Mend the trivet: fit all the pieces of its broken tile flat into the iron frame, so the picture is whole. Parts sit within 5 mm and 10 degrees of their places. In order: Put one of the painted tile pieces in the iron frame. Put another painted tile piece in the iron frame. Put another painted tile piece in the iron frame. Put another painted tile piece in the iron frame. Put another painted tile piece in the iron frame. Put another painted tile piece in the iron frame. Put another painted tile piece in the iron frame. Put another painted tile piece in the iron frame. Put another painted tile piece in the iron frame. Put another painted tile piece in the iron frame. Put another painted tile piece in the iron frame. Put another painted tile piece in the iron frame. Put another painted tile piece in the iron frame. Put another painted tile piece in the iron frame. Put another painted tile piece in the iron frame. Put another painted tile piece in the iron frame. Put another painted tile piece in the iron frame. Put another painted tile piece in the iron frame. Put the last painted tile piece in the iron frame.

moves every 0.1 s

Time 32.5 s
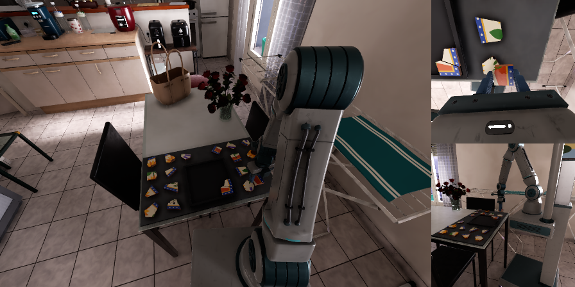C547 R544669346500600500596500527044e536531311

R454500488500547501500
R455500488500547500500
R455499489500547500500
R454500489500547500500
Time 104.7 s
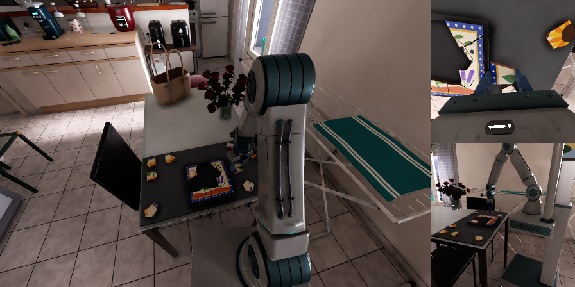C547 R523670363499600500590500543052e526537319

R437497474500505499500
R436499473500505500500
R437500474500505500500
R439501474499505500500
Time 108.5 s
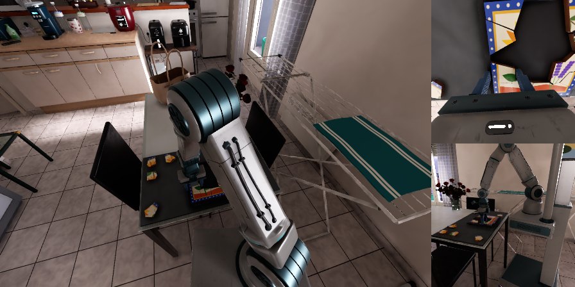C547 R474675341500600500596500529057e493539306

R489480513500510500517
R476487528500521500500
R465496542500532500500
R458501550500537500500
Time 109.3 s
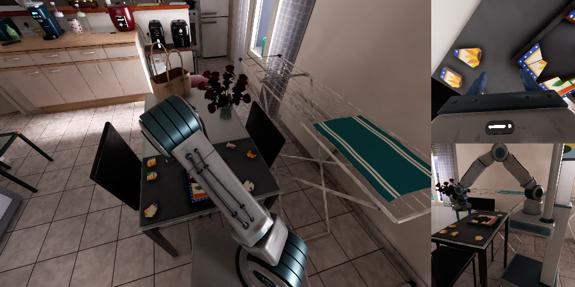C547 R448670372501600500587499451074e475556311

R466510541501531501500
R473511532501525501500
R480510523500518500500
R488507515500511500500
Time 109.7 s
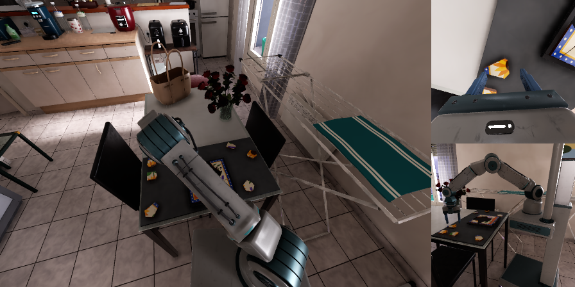C547 R436674386501600500564499423074e467571318

R494505509501506501500
R498502504
hold
R501500500500500500500
hold
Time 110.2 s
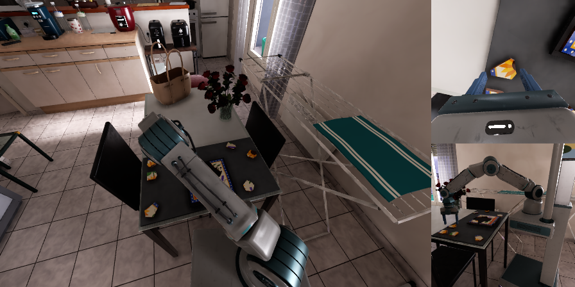C547 R434675388500600500560500420074e466574319

hold
R500500500
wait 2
R500506500
R501512500500501500500
R501514500
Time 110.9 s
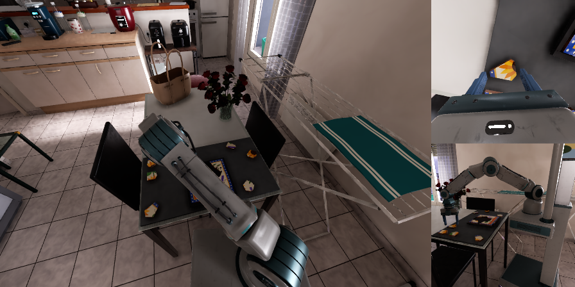C547 R434677389500600500560500420074e466575320

R501511500
R500507500
R500504500
hold
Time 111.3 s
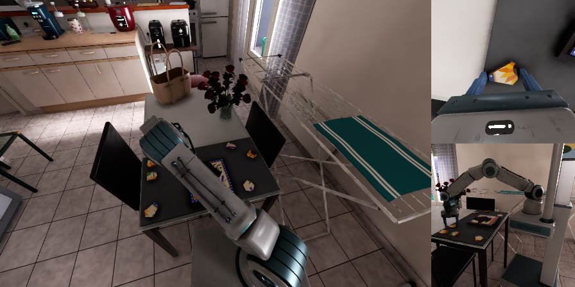C547 R434681389500600500559500419074e466577320

hold
R500500500500500500486
hold
hold
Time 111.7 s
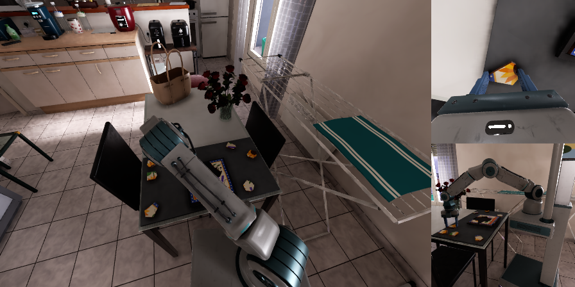C547 R434681389500600500559500419063e466577321

hold
R500499500500500500496
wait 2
R500500500
R500499500
R500492500
R501483499500499500500
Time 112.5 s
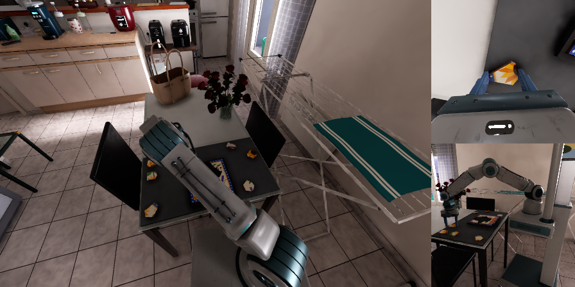C547 R434680389500600500559500419063e466576320

R506475495500495500500
R514472488500488500500
R531478473500474500500e518457482
R546488458499461500500
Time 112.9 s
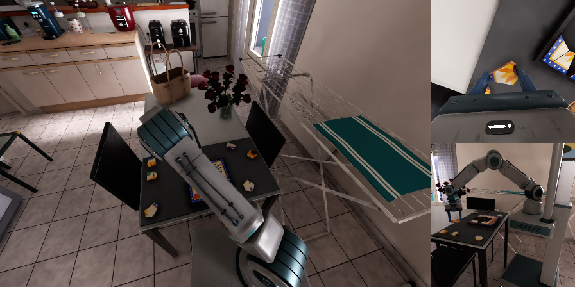C547 R443670381500600501578501437063e470564316

R555496450499454499500
R555499451499454499500
R551503454499457499500
R546506459499462499500
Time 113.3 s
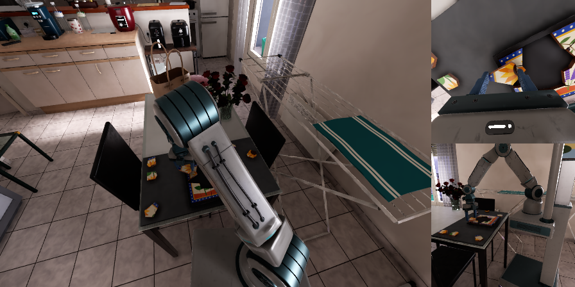C547 R464670361500600500600500495063e485546310

R536508468500470500500
R526507477500478500500
R516506486499486499500
R509504492499492499500
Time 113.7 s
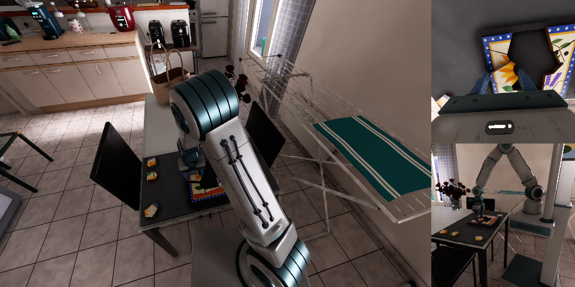C547 R473673353500600500597500523063e493541310

R504503497
hold
hold
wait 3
R500501499
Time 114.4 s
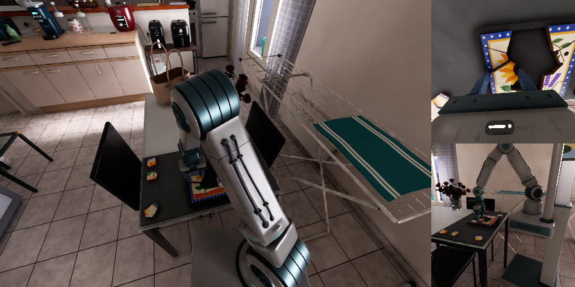C547 R474674352500600500597500525063e493541310

R500502499
R500503499
R499503500
R498504500
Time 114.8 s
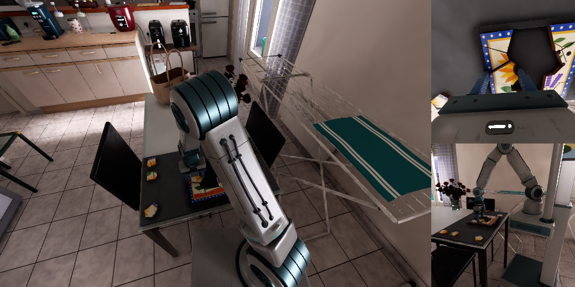C547 R474675352500600500597500524063e493542310

R497503499
R498503499
R498501499
R499501500
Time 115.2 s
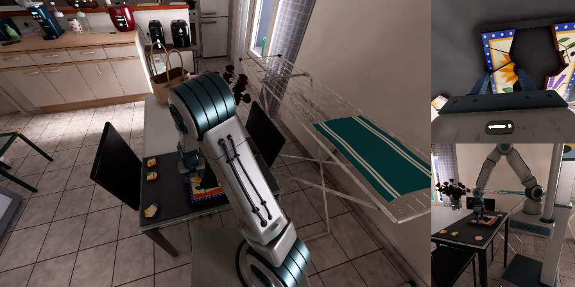C547 R473676351500600500597500524063e492543311

R500500500500499500510
R501500500500499500505
hold
hold
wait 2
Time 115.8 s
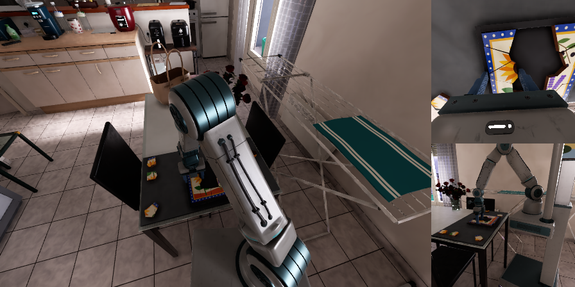C547 R473676352500600500597500525068e492543311

R500494500
R499488500
R493482503500497500500
R483481508500491500513
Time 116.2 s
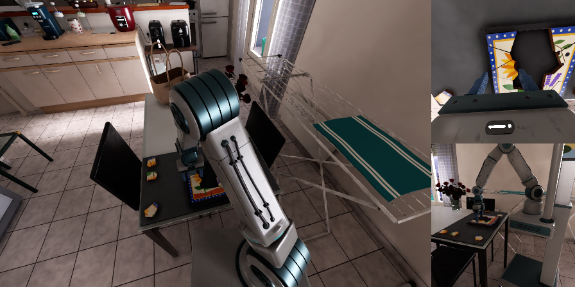C547 R471671352500600500596500528068e493541309

R463487519500480500500
R444495528500470500500
R434501532500465500500
R433501532500465501500
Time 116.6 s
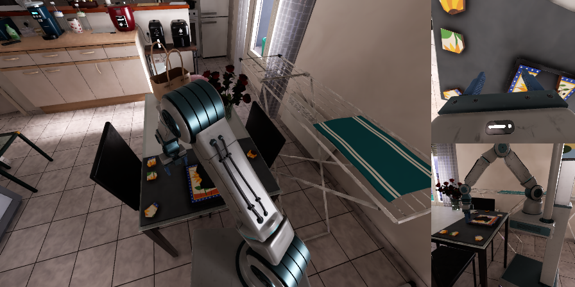C547 R449669363501600500576500565081e487547313

R435500532500465501500
R436502532500465501500e475541523
R440508530500467501500
R446512526501471501500
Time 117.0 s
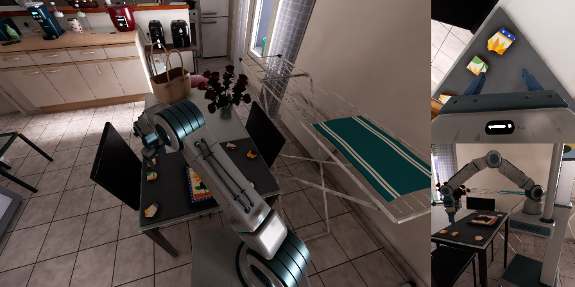C547 R424670376500600499538501592081e478564323

R458514521501477501500
R469512515500483501500
R481509509500490501500
R490506506501495501500
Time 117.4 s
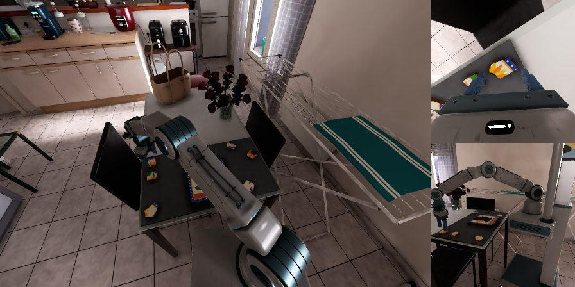C547 R412675382500600499518501598081e471579328

R496503502
R499501500500499500500
hold
hold
hold
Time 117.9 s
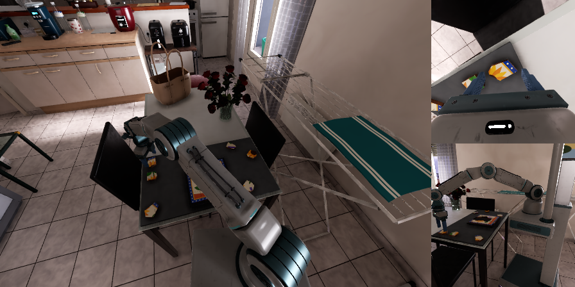C547 R412675382500600499516501599081e471581329

R500506500
R500512499500499500500
R500514499
R500511499
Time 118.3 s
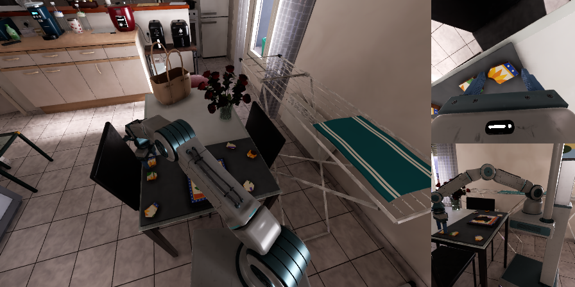C547 R412679382500600499515501599081e470583329

R500507500
R500503500
R500501500
R500500500500500500487
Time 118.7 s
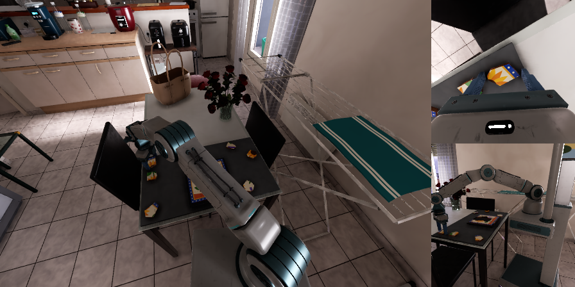C547 R411681382500600499515501599078e470584330

hold
hold
hold
R501500500500500501496
hold
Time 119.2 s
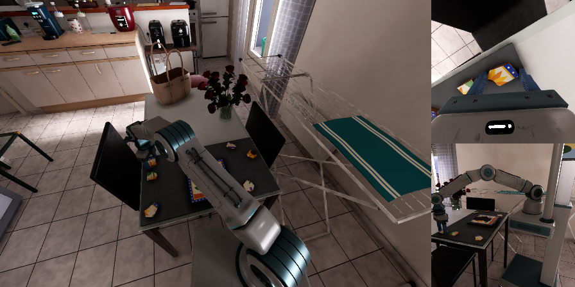C547 R412681382499600500515501599071e470584330

R501500500500500500500
R500500500
hold
R500498500
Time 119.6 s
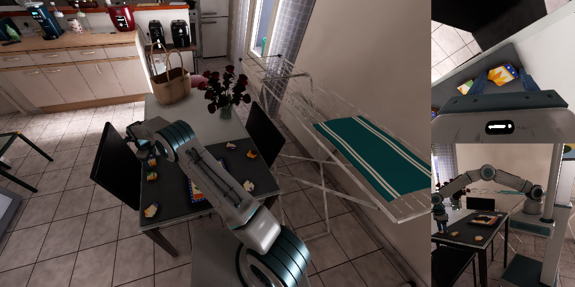C547 R412681382500600500515500599071e470584330

R500492500
R501484500
R508475498500501500500
R518472497500502500500
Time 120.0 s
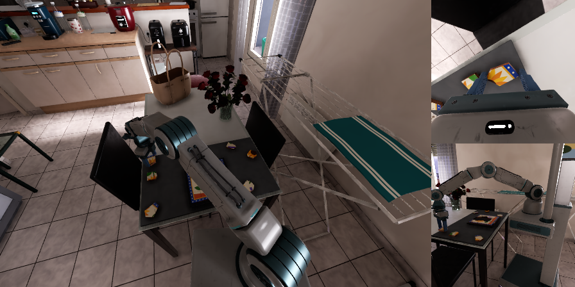C547 R414674381500600500516500599071e472580329

R534478494500503500500
R550488491500505500500
R559496489500506500500
R561498489500506499500
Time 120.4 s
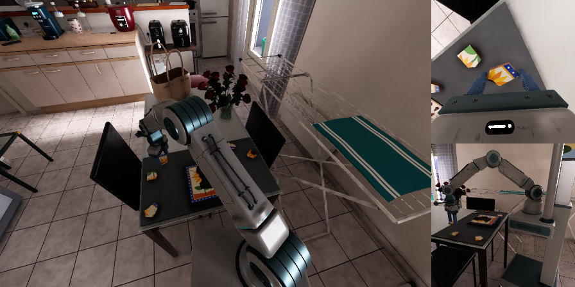C547 R433670378499600500523500597071e482563326

R560499489500506499500
R560499489500506499500
R561500489499506500500
R560502489499506500500
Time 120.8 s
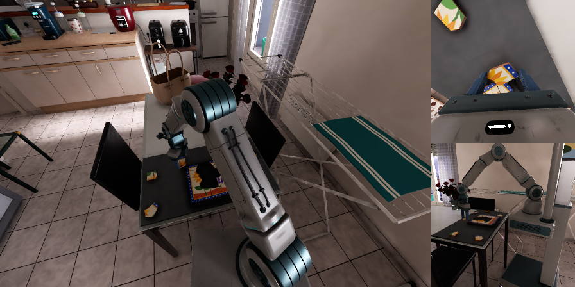C547 R458670373499600500531500595071e494551324

R555505490500505499500e522484494
R549506490500504499500e517488495
R539507492500504499500
R529506495500503500500
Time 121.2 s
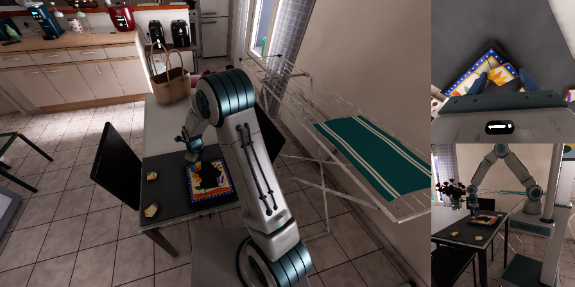C547 R476672369500600500537500593071e502545322

R518505497
R509503498500501500500
R504501499
hold
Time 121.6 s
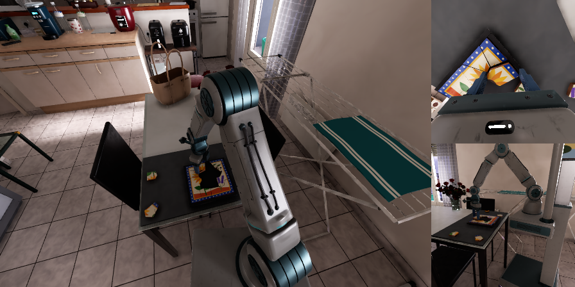C547 R480673368500600500538500592071e504545322

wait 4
R500501500500499500500
R500503500
R500504500
R500505500
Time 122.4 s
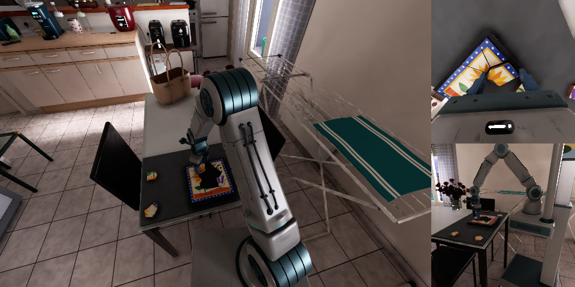C547 R480674368500600500538500593071e504545323

R499504500
R498502500
R498501500
hold
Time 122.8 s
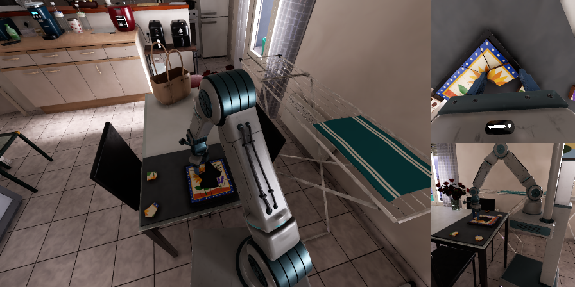C547 R480676368500600500538500593071e503546324

R500501500
R500500500500500500510
R500500500500500500505
hold
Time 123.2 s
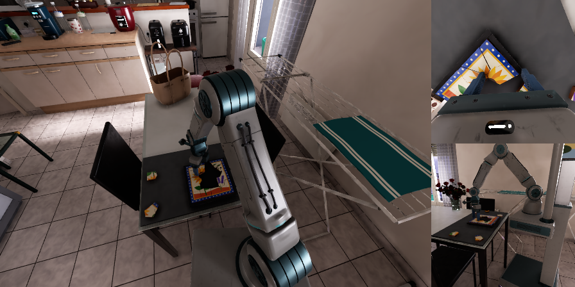C547 R479676368500600500538500593077e503546324

hold
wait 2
R500494500
R499488499
R495482494
